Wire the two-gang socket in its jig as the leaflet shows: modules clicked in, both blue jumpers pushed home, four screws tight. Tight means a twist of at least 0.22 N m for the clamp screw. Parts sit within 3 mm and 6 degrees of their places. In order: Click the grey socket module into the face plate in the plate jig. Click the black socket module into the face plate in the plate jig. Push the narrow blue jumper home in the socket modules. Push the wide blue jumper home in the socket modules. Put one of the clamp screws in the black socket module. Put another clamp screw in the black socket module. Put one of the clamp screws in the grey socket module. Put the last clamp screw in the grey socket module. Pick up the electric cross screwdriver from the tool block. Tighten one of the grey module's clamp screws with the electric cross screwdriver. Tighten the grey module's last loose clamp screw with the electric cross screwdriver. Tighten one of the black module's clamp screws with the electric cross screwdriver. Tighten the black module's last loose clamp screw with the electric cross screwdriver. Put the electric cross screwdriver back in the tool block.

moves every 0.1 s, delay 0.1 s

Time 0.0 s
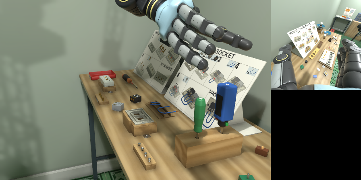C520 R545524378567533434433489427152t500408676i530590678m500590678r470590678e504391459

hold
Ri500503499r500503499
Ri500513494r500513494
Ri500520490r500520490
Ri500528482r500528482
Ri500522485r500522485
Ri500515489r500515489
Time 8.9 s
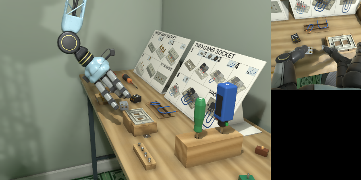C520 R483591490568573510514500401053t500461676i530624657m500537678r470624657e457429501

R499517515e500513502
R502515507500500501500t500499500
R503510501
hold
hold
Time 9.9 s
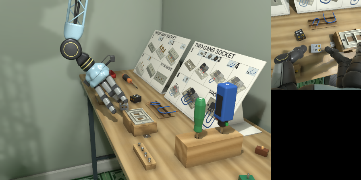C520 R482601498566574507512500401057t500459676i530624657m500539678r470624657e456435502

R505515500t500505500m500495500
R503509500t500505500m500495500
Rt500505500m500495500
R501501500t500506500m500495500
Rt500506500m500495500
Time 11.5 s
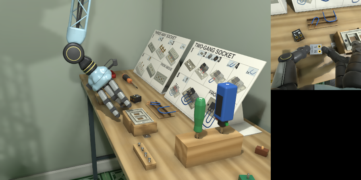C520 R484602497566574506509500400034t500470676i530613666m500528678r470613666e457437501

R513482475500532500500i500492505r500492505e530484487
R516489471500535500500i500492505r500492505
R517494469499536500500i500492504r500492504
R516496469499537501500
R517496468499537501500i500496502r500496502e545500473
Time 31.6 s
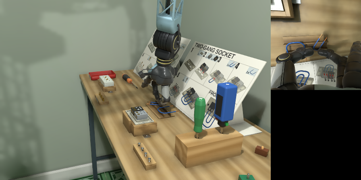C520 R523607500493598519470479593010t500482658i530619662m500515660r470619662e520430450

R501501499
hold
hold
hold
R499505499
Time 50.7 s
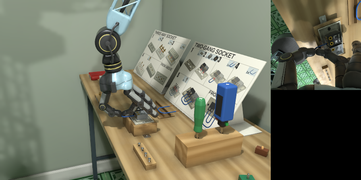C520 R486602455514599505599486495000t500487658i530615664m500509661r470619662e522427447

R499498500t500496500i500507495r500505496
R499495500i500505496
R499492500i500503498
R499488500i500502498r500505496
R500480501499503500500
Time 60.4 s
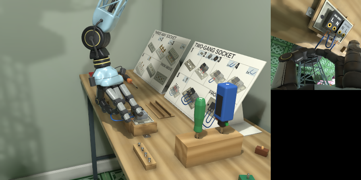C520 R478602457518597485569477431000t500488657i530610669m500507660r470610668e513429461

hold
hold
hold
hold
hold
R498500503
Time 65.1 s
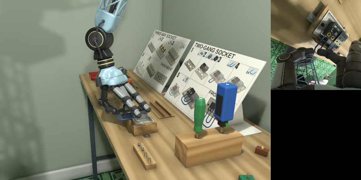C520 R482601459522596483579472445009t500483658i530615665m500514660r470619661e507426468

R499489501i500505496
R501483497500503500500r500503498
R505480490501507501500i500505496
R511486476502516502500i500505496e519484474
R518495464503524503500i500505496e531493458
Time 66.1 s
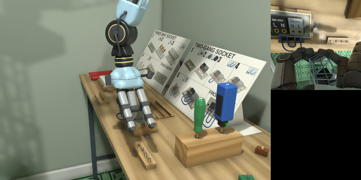C520 R494597432504599486524485404009t500482658i530623659m500515660r470625657e527418436

R520507455506533501500e526506430
R519507457506531500500e522506428
R518507457506531499500i500503497e518507424
R518507458506530498500e514507421
R517508461505526498500e509509422
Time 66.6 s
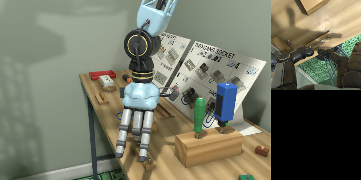C520 R504600410499600496467496406009t500482658i530623659m500515660r470625657e538421399

R514511468504519498500e504514434
R509514478502511499500
R504513488501504499500
R502507496
hold
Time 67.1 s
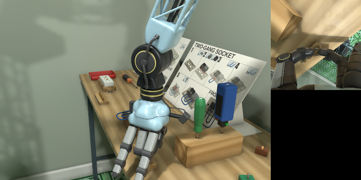C520 R509606400500600500450500414009t500482658i530623659m500515660r470625657e539427379

R499500500500500500500
hold
hold
hold
R498503501
R496507501
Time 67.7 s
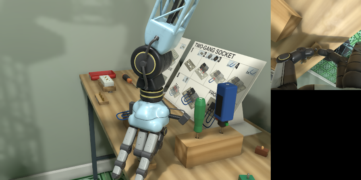C520 R508606400500600500450500414009t500482658i530623659m500515660r470625657e539428379

R497507501
R499504500
R501502500
hold
hold
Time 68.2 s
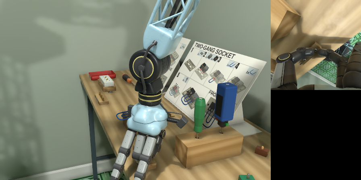C520 R508609400500600500450500414009t500482658i530623659m500515660r470625657e539430379

hold
Rt500504500i500502498m500496500
Rt500505500m500495500
Rt500505500m500495500
Rt500504500m500495500
Rt500500499m500498499
Rt500501498i500500499m500496497r500497502
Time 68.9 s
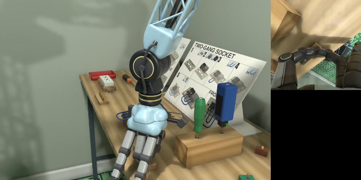C520 R508609400500600500450500414002t500486658i530622660m500511661r470625657e539430379

Ri500498502r500494505
Rt500503499i500497503m500496498r500494505
Rt500503499i500498502r500497502
hold
Ri500498501r500501499
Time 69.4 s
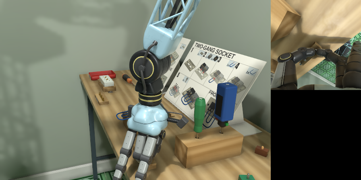C520 R508609400500600500450500414002t500486658i530617663m500511660r470613666e539430379

R500499500
R500497500
R500490500
R500479500
R499470507
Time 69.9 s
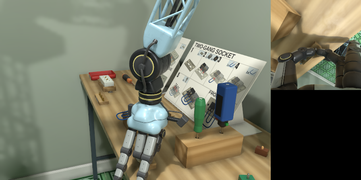C520 R508607400500600500450500414002t500486658i530610669m500511660r470611668e539429379

R496464518
R494469534
R492482547
R490495556
R490499559
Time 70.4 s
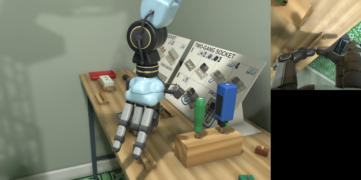C520 R505592415500600500450500414002t500486658i530610669m500511660r470611668e537415396

R490499559
R490498559e487497561
R490498559e483496562
R491498559e480495560
R491499555e478495556
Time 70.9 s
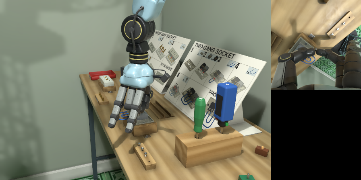C520 R500592442500600499450500414002t500486658i530610669m500511660r470611668e532414421

R492500548e478496549
R493503537501500500500e481500539
R496507526e488505525
R498508514e495508512
R500505505e500506502
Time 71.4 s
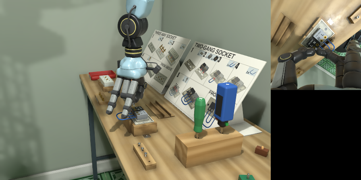C520 R496593465500600500450500414002t500486658i530610669m500511660r470611668e521413445

Re501502499
hold
hold
hold
R499501499
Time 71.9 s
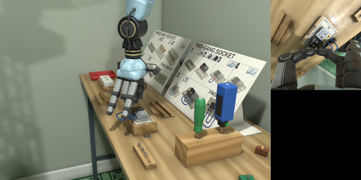C520 R496595466500600500450500414002t500486658i530610669m500511660r470611668e521414445

R499502498
R499502498
R500502499
R500502500
R500502500
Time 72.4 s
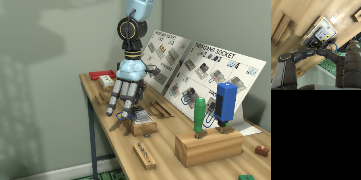C520 R496596465500600500450500414002t500486658i530610669m500511660r470611668e522416445

R500502500
R500502500
hold
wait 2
Rt500501499i500503498m500498499r500502499
R500501500t500501500i500501500m500499500r500501500
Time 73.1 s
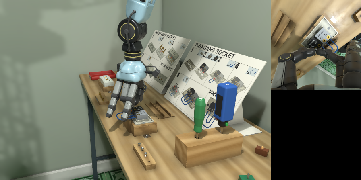C520 R496596465500600500450500414002t500486658i530610669m500511660r470611668e522416445

Rt500499500m500501500
hold
Rt500498500i500499501m500502500
R500498499t500497500i500506496m500504500r500506496
R500489494i500510492r500507494
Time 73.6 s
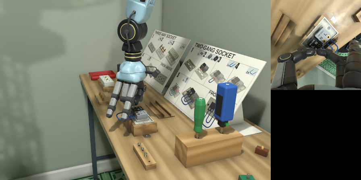C520 R496597465500600500450500414004t500485658i530610669m500512661r470611668e522417445

R502482486i500508494r500510491
R505488470r500509492
R507499455i500505496r500507494
R508508445i500505495r500504497
R509511444i500505495
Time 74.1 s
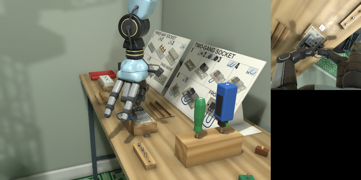C520 R499593448500600500450500414009t500483658i530620662m500515661r470624658e530415427

R508512444i500505496r500501499
R508512444i500505496
R508512444
R508512445i500504496
R508512451
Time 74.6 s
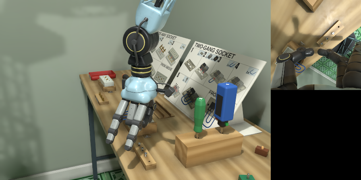C520 R503599420500600500450500413009t500483658i530623658m500515661r470624657e538422397

R507512459
R504515472
R502515484
R501510493
hold
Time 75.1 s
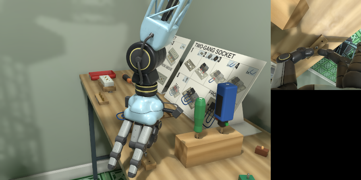C520 R505606407500600501450500414009t500483658i530625657m500515661r470625657e539428384

R500500500
hold
hold
R499503499
R499507499499500500500
R499507499
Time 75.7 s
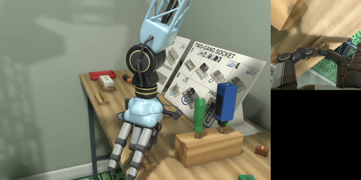C520 R505607406500600500450500414009t500483658i530625657m500515661r470625657e539430384

R500504500
R500502500
hold
hold
hold
Rt500504500m500496500
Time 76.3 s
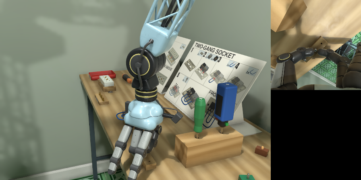C520 R505609407500600500450500414009t500483658i530625657m500515661r470625657e539431385

Rt500505500m500494500
Rt500505500
Rt500505500m500494500
Rt500500499i500499501m500497498r500500501
Rt500501498i500495505m500496497r500496504
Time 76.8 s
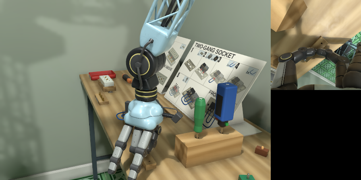C520 R505608407500600500450500414001t500486659i530625657m500511661r470625657e539431385

Ri500493506r500493506
Ri500493506r500493506
Ri500494505r500492506
R499499500i500494505r500492506
R499497500
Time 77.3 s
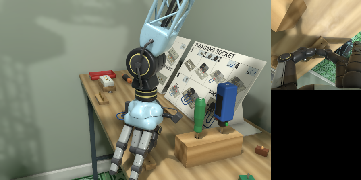C520 R505609407500600500450500414002t500485658i530617664m500510660r470616664e539431385

R500491500i500499500r500494504
R500482500
R500473504
R499466511
R497468523
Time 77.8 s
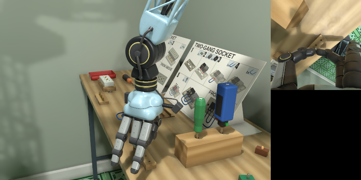C520 R505600407500600500450500414002t500485658i530610669m500510660r470609669e539424385

R495479538
R494491548
R493497552
R493498552e490497555
R493498553e487496556
